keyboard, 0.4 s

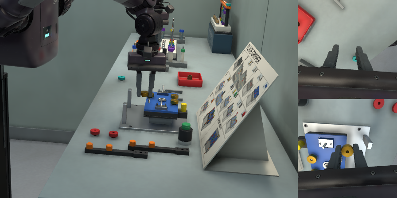R 13 410 1293, 0 100 0, -100 0 -9, 24. L 35 343 1728, 0 100 0, -83 0 -56, 36. Base. Camera 525, 2 32 95, 100 -6 0

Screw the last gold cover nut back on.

R> d15 f12 w46 q35 x23 L> w1
